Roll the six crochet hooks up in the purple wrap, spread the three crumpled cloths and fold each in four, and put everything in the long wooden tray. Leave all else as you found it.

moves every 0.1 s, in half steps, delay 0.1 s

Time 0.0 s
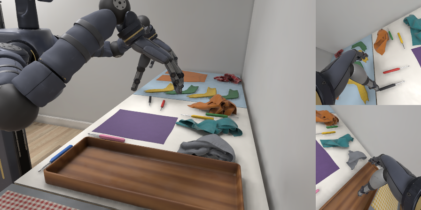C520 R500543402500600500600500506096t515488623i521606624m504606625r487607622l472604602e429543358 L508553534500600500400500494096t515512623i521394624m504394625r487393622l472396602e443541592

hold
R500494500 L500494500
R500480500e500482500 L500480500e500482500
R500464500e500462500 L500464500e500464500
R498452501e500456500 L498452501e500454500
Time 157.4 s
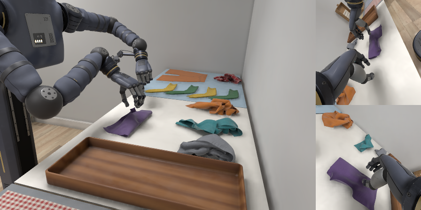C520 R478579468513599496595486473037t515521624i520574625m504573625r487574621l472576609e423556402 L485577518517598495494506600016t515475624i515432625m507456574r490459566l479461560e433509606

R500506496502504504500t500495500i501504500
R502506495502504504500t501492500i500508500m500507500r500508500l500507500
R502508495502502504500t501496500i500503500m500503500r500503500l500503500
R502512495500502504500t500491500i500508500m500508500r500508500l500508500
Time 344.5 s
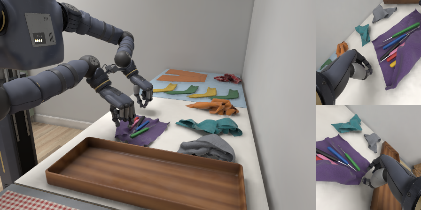C520 R473584431504600499596496472015t515526625i515569626m506543573r490541566l479539559e407546369 L487589493502600498408503538000t516459623i517446624m506457573r490460565l478461559e456527583

Lt500503501i500499501m500500501r500500501l501500501
Lt500499500i500499500m500500501r500500501l500500501
L503504497500496500500t500499501i500501501m500500502r500500503l500500502
L509514485500492500500t500497501r500500501
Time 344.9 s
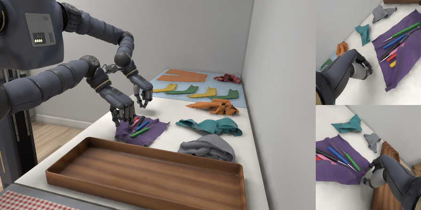C520 R473584431504600499596496472015t515526625i515569626m506543574r490540566l479539559e407546369 L487590493502600499407503537000t516459624i517446625m506457573r490460565l479461559e457527583

L512520477500488500500m500500501
L510520478500486500500t500498499
L506518480500488500500t500493497i501507498m500500499r500500499l500500499
L502516484t500492497i501508497m500500497r500500497l501500497
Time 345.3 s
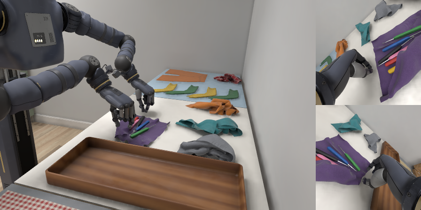C520 R473584431503600499596496472015t515526625i515569626m506543574r490540566l479539559e407546369 L489594488502600499404503528000t515458624i516447626m506457574r490460565l479461559e459532576

L498512486t500495499i501505499
L498506486m500500497r500500497
L496500486m500500497r500499497l500499498
L496500486i501505498
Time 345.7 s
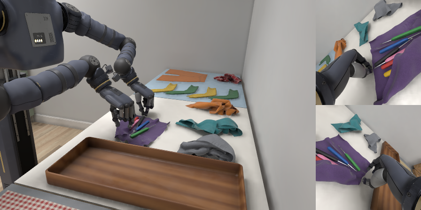C520 R473584431504600499596496472015t515526625i515569626m506543574r490540566l479539559e407546369 L488596485502600499404503528000t515458625i517447626m506457570r490459562l479461556e461534573

L496500486m500500498
L496500486
L496500486
L496500486
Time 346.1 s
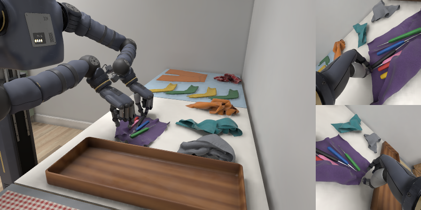C520 R473584431504600499596496472015t515526625i515569626m506543574r490540566l479539559e407546369 L488596482502600499404503528000t515458625i517447626m506457568r490459561l479460555e461536570

L495500485
L494500485t500496498i500504499
L494500485
L495500485
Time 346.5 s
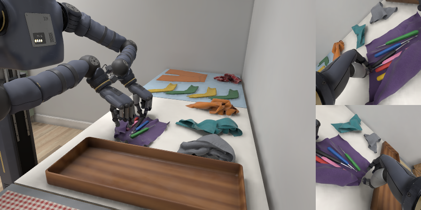C520 R473584431504600499596496472015t515526625i515569626m506543574r490540566l479539559e407546369 L487596479503600499404503528000t515458624i516446626m506457568r490459561l479460555e462537567

L495500485
L495500485
L497500488
L498500495
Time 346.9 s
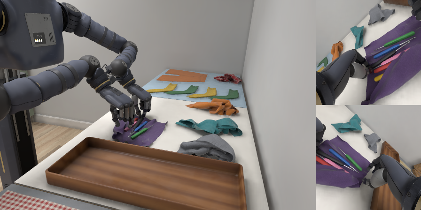C520 R473584431504600499596496472015t515526625i515569626m506543574r490540566l479539559e407546369 L486596476502600499404503528000t514458624i516447626m506457568r490459561l479460555e463539564

hold
hold
L502498510e501490508
L505498517
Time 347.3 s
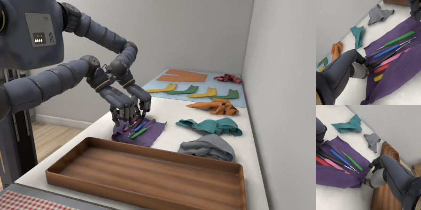C520 R473584431503600499596496472015t515526625i515569626m506543574r490540566l479539559e407546369 L486596477502600499404503528000t515458624i516447626m506457568r490459561l479460555e463538565

L507496521
L506494524i501503499
L504492524500504500500t501499499i501501499m500500501r500500501l500500501
L500490526500508500500t500503500i500497500m500500504r500500502l500500502
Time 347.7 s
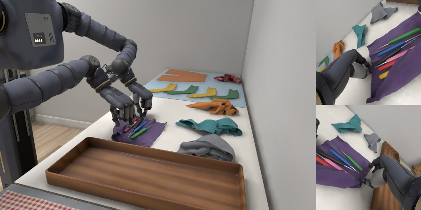C520 R473584431504600499596496472015t515526625i515569626m506543574r490540566l479539559e407546369 L487594482502600499405503530000t515459624i517446626m506457569r490459561l479460555e462535570

L495488528499510498500t500509500i499493500m500500506l500501504
L491486528499510498500t500507500r500500502l500501504
L485486526500508500500t500508500i499493500r500500502l500500502
L483486521500508500500l500500501
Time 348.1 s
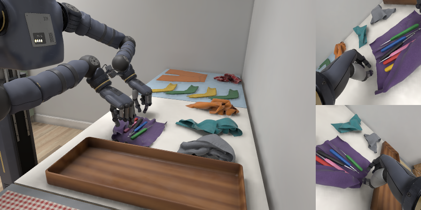C520 R473584431504600499596496472015t515526625i515569626m506543574r490540566l479539559e407546369 L485592487503600498407503536003t515466624i516440626m506457574r490459564l479461559e459532578

L478488514500510500500t500504500i499495500r500500502
L474490509500510500500t500504500i499495500
L471492508500508500500r500501501
L468492507500508500500t500504500i499496500e494490511
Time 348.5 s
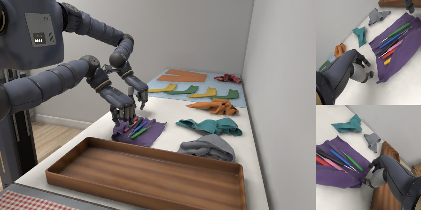C520 R473584431503600499596496472015t515526625i515569626m506543574r490540566l479539559e407546369 L479589490503600498410504543011t515471624i515434626m506457574r490460566l478461560e456530582

L464492507500510500500e492490512
L461494506500510500500t501503500i500496500e492492512
L458494508500508500500e490498511
L459494507500508500500
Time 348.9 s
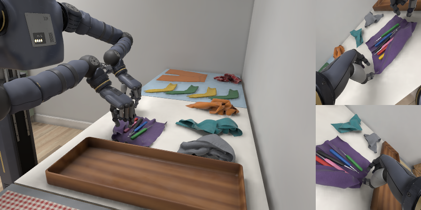C520 R473584431503600499596496472015t515526625i515569626m506543574r490540566l479539559e407546369 L470587492504600498413504549016t515474624i515431626m506457574r490460566l478461560e454528585

L473498503
hold
hold
L500500500
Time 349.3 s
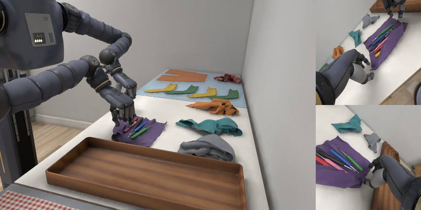C520 R473584431503600499596496472015t515526625i515569626m506543574r490540566l479539559e407546369 L468588492503600498414504550016t515474624i515430626m506457574r490460566l478461560e453528586

R498500501t500501500i500498500 L500500500
R491508508500502500500 L504506500500498500500t500496499i500504499m500500499l500500499
R484516518500504500500t500502500 L509514500500496500500t500499500i500501500m500500499l501500500
R485520520500506500500i500498500e505512515 L509518500500494500500t500496499i500504499
R486522517500506500500 L507518501500494500500t500500501i500500501m500500501
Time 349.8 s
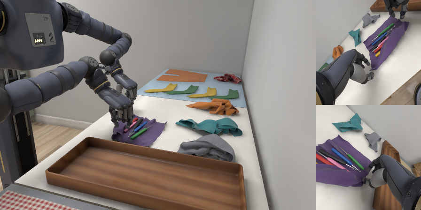C520 R471587434504600499595496469013t515527625i515567626m506543574r490540566l479539559e407548371 L469590492503600498412504548013t515472624i515432625m506457574r490460566l479461559e453530585

R489524509500506500500t500506499i500494499r500500499 L504518500500494500500t500498500i500503500m500500501
R493524505500506500500t500501500i500498500r500500499 L502518499500494500500t499501501i499500501
R497526503t500501500r499500500 L502518499t500498500i500503499
R498526501r500500501 L500516500t500492499i501508498m500500497r500499498l500500498
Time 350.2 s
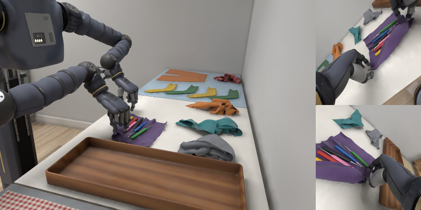C520 R469593436504600499594496465009t515530624i515564626m506543574r490540566l479539559e407551373 L470594492503600498411504545012t515472624i515434626m506457574r490460566l479461559e453532584

R498516501 L500510500t500500501i500499500m500499500r500500501l499500500
R500504500 Lt500502501m500500501l500500501
Li499495501m500500502l500500501
Rt500502499i500498499 Lt500499500i500499500
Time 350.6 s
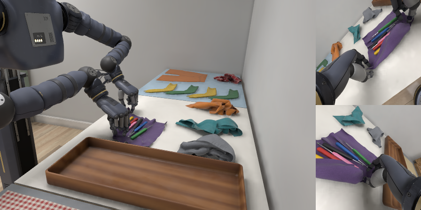C520 R469595436504600499594496465009t515530625i515564626m506543574r490540566l479539559e406552373 L470595492503600498411504545012t515471625i515433626m506456575r491460566l479461560e453533584

Rt500502500i500498500 Lt500494498i500504499m500500499r500500499
Rt500503500i500496500 Lt500496499i500502500m500500499
Rt500504499i500496499r500500499 Li500503500m499500500
Rt500502500i500498500 Lt500500501i500502501m500500501
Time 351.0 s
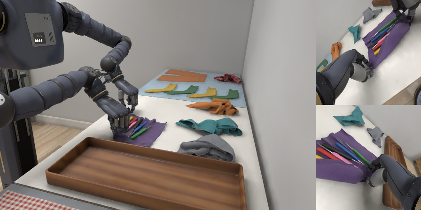C520 R469595436504600499594496465004t515532624i516561625m506543574r490540566l479539559e406552373 L470595492503600498411504545006t515467624i515436625m506457574r491460566l479461559e453533584

Rt501505499i501495499m500500499 Lt500499500i500501500m500500501
Rt500500501i500501501m500501500 Lt501492498i501508498m500500498r499499498l500500498
Ri500501500 Lt500498499i500503499m500500499r499500500l501500500
Rt500501501i500498501m500500501 Lt500494498i501507498m500500498r500500499l500500499
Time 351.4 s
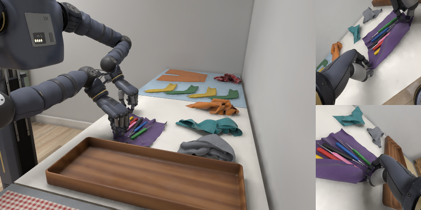C520 R469595436504600499594496465003t515534625i516560625m506544574r490540566l479539559e406552373 L470595492503600498411504545000t516463623i516441624m506457573r490460565l479461559e453533584

Rt500505500i500495500 Lt499501501i500500501m500500501r500500502l500500501
Rt500506500 Lr500500501
Rt500506500i501493500 Lt500501502i500499502
Rt500505500 Lt500498501i500503501
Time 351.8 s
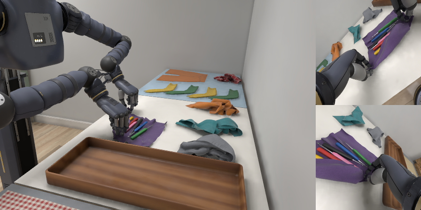C520 R469595436504600499594496465000t515540625i516554626m506543575r490540566l479539559e406552373 L470595492503600498411504545000t515463624i516441626m506457574r490460566l478461559e453533584

Rt500506500i501495500 Lt500497500i500505500
Rt500506499i501495499 Lt500495500i501507499
Rt500507499i501494498 Lt500495500i501507499
Rt501507498i501494498m500500499
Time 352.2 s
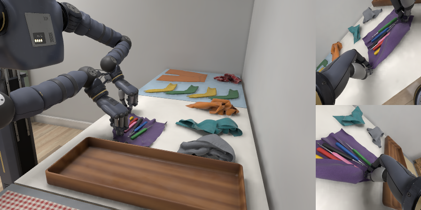C520 R469595436504600499594496465000t515541626i517552626m506543575r490540566l479539559e406552373 L470595492503600498411504545000t515460625i516446626m506457574r490460566l478461559e453533584

Rt501513495i502487495m500500497r500500498l500501498 Lt500494499i501506498
Rt502521492i503480492r500500497l500500497 Lt500493499i501507498
Rt502521492i503479491m500500497l501500497 Lt500495498i501505498
Rm500500497r500500497l501501498 Lt501489496i502512496m500500498r500500499l501500499
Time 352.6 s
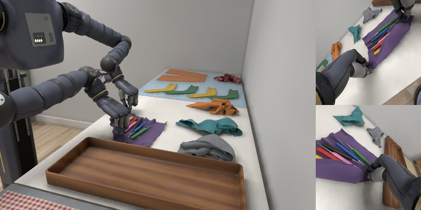C520 R469595436504600499594496465000t514543625i517551626m506544572r490540563l479539557e406552373 L470595492503600498411504545000t515460626i516446626m506457574r490460566l478461559e453533584

Rm500500497r500500497l501501498 Lt502482493i503519493m500500497r500500497l501500497
Rm500500497l500500498 Lt502478492i503519492m500500497
Rm500500497r500500497l500500498 Lt501477492i503520492m500500497r500500497
Rm500500497l500500498 Lm500500497r500500497l501499497
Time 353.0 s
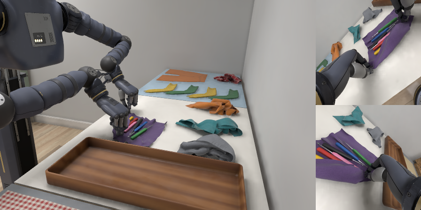C520 R469595436504600499594496465000t514543625i518551626m506544568r490540560l479540554e406552373 L470595492503600498411504545000t516460625i517448626m506456571r490460563l479461557e453533584

Rm500500497r500501497l500501498 Lm500500497
Rm500500497l500501498 Lm500500497r500500497
Lm500500497r500499497l500500498
Rm500501498r499501499l500501499 Lm500500497l500500498
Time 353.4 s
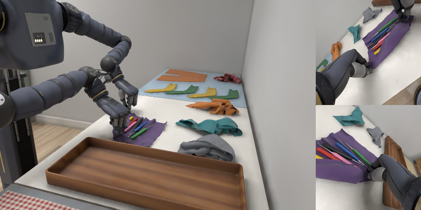C520 R469595436504600499594496465000t514543625i518551626m506544564r490541557l479541552e406552373 L470595492503600498411504545000t515460626i516448626m506456567r490460560l479460554e453533584

Rl500501499 Lm500500497r500499497l500500498
Rm500501499r500501499 Ll500499498
Rr500501499 Lm500499498r500499498
R497494499 L501496497
R495488498r500501499 L503492497m500499499r499498499l500499500
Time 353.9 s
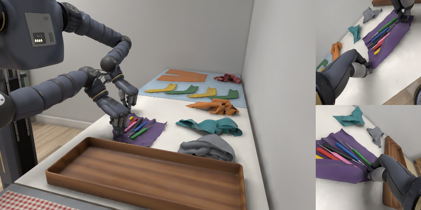C520 R469595436503600499594496465000t514543625i518551626m506545563r490542556l478542551e406552373 L470595492503600498411504545000t515460626i516448626m506456563r490459556l479459551e453533584

R493484499 L503488497
R493484499 L503488497l500499500
R493486499 L505490496
R493488499 L504492494
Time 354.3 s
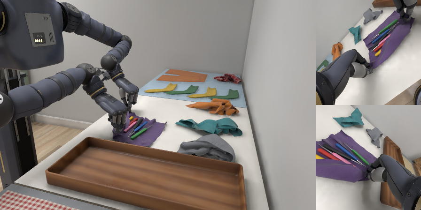C520 R468591435504600499594496465000t514543625i518551626m506545563r490543556l478542551e406551372 L471593491503600498411504545000t515460626i516448626m506455563r490457556l478458551e454532583

R496492500 L501494497
Rt502508497i500492497m500500502r500500502l501499502
Rt502504498i500496499m500499503r500499503
Rt501502498i500498499m500499505r500499505l501499504
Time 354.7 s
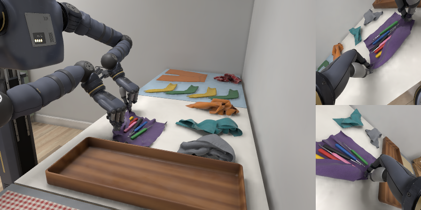C520 R467590435504600499594496465000t514542625i517552626m506545565r490542557l479541552e406551372 L471592491503600498411504545000t515460626i516448626m506455563r490457556l478458551e454532583

Ri501497499m500499505r500499505l500499504
Rt501505498i501496499m500500504
Rt501505498
Rt501499499i500501500m500500502r500499501l500500501
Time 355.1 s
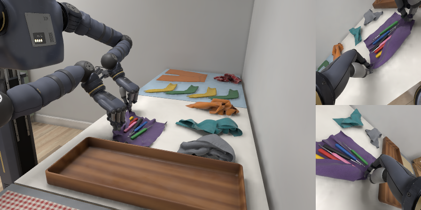C520 R467590435504600499594496465000t514541624i517552626m506544570r490541562l478540556e406551372 L471592491503600498411504545000t515460626i516448626m506455563r490457556l478458551e454532583

Rt501491500i499509500m500500504r500500502l500500502
Rt500487500i498514500m500500504
Ri498515500r500500502l500500502
Rt500494500i499507500r500500502
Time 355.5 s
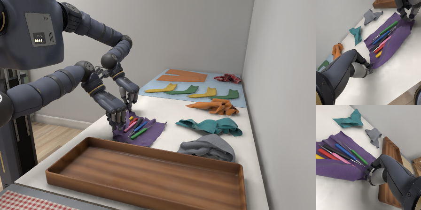C520 R467590435504600499594496465005t515532624i516561626m506544573r490541564l478540558e406551372 L471592491503600498411504545000t515460626i516448626m506455563r490457556l478458551e454532583

Ri499502500
Rr500499501
Rt500495500i499505499l501499501
Rt500490500i499511499
Ri500510500
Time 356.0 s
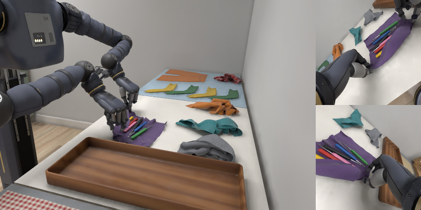C520 R467590435504600499594496465014t515526624i515568626m506544574r490540566l479539559e406551372 L471592491503600498411504545000t515460626i516448626m506455563r490457556l478458551e454532583

hold
hold
hold
R500502500
R499508503i500499499
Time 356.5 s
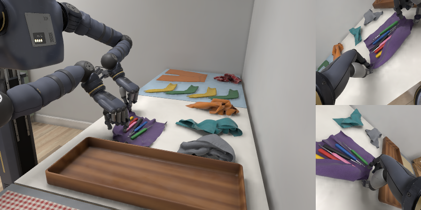C520 R467590435504600499594496465026t515518624i515576626m506544574r490540566l479539560e406551372 L471592491503600498411504545000t515460626i516448626m506455563r490457556l478458551e454532583

R498514505
R500516504e502502504
R499516503e503500503
R501516502
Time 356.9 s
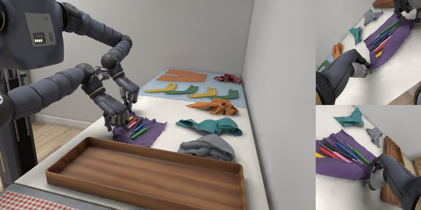C520 R467593436503600499594496465026t515518624i515575625m506544574r490540566l479539560e406551372 L471592491503600498411504545000t515460626i516448626m506455563r490457556l478458551e454532583

R500516500
hold
hold
R500500500t500501500
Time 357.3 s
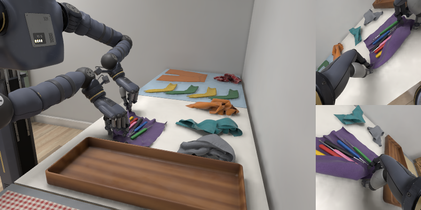C520 R467596436504600499594496465025t515519624i515575625m506544574r490540566l479539560e405552373 L471592491503600498411504545000t515460626i516448626m506455563r490457556l478458551e454532583

Rt500502500i500499500
Rt500501500i500500501
Rt500503500i500498500
Rt501509499i501492499m500500498r500501498l500500498
Rt501500500i500499500m500500501r499500500l500501500
Rt500505499i500494499m500500499r500500499l500500499
Rt499500501i499499501m500500501r500500501l500500501
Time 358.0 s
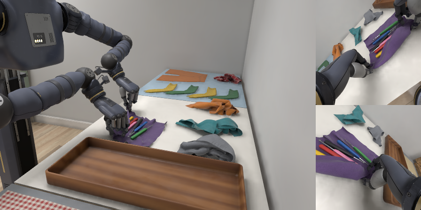C520 R467596436504600499594496465019t516523624i516571625m506544574r490540565l479539559e405552373 L471592491503600498411504545000t515460626i516448626m506455563r490457556l478458551e454532583

Rt500504500i500496500
Rt500498501i500502501
Rt500501500i500499500
Rt500503499i500496499
Rt500501500i500499500
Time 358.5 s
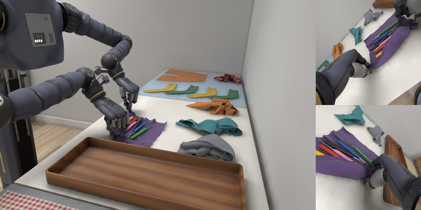C520 R467596436504600499594496465015t515526624i515568625m507544574r490540566l479539559e405552373 L471592491503600498411504545000t515460626i516448626m506455563r490457556l478458551e454532583

Rt500503499i500497499
Rt501509498i501492498m500500498r500500498l500500498
Rt501515496i502485496m500500497r500500497l501500497
Rt501514496i502487496m500500497
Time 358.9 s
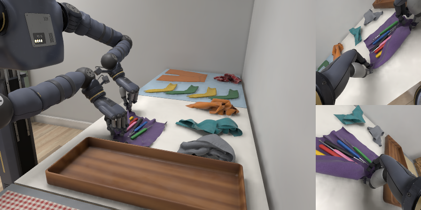C520 R467596436504600499594496465003t516534622i516560623m507544572r490540564l479539558e405552373 L471592491503600498411504545000t515460626i516448626m506455563r490457556l478458551e454532583

Rt500510497i501491497m500500497r500500497l501501497
Rt500506499i500495499m500500497r500500497
Rm500500497l500500498
Rt501506499i501494499m500500497r500500497l500500498
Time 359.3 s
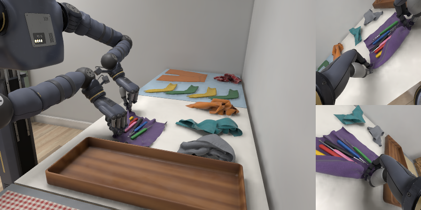C520 R467596436504600499594496465000t516540621i517555623m507544568r490540561l479540555e405552373 L471592491503600498411504545000t515460626i516448626m506455563r490457556l478458551e454532583

Rt501508498i502492498m500500497l500500498
Rt501509497i502491497m500500497r500501497l500501498
Ri501490497m500500497l500501498
Rt500510497m500500497
Rm500501498r499501498l500501499
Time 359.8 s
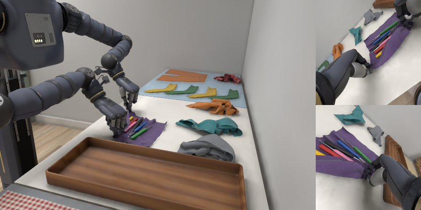C520 R467596436504600499594496465000t516539622i517554623m507544564r491541558l479541552e405552373 L471592491503600498411504545000t515460626i516448626m506455563r490457556l478458551e454532583

Rt501512496i502490496l500501499
Ri502489496r499501499
Rt501512496r500502499
hold
R497498499i502488495 L503498497500498500500
R495496498t501513495 L508494494
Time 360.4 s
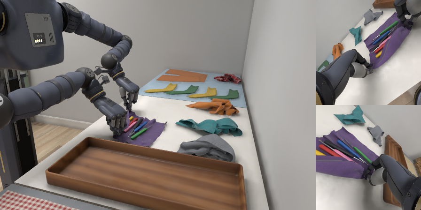C520 R467595436504600499594496465000t516540623i517554624m507545563r490543556l478542551e405552372 L471592490503600498410504544000t515460626i516448626m506455563r490457556l478458551e455532583

R494494496 L512492493500498500500
R493494494 L510492493500496500500
R493494494 L509490492
R494494496 L509490492500498500500
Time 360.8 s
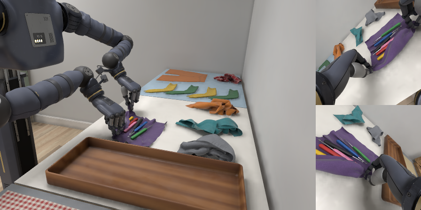C520 R465594435504600499594496465000t516540623i517554624m507545563r490543556l478542551e404552371 L474590489503600498409504542000t515460626i516448626m506455563r490457556l478458551e456532581

R494492496 L510492493500496500500
R494492496 L510492493e510494489
R494494496 L510492493500496500500
R494494496 L510492493
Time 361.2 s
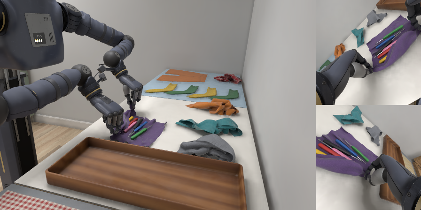C520 R464593434504600499594496465000t516540623i517554624m507545563r490543556l478542551e403551370 L476588487503600498408504540000t515460626i516448626m506455563r490457556l478458551e458531579

R494494496 L509492492500498500500
R494494496 L509490492500498500500
R496496495 L508492494500498500500
hold
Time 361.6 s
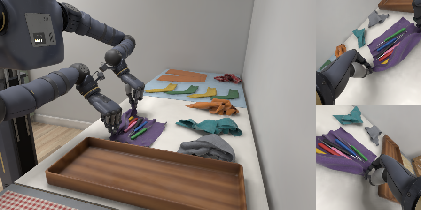C520 R463592433504600499594496465000t516540623i517554624m507545563r490543556l478542551e403550369 L478586486503600498408503538000t515460626i516448626m506455563r490457556l478458551e459531577

R500498500 L500500500
hold
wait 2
R501494497 L504494498
R501488493 L507486497500498500500
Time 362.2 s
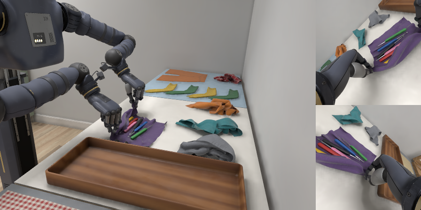C520 R463591433504600499594496465000t516540623i517554624m507545563r490543556l478542551e403550369 L479586486503600498408503538000t515460626i516448626m506455563r490457556l478458551e460531577

R502486490 L510484493
R505486491 L510484493
R505488491 L511486495502498499500
R505488491 L511488495
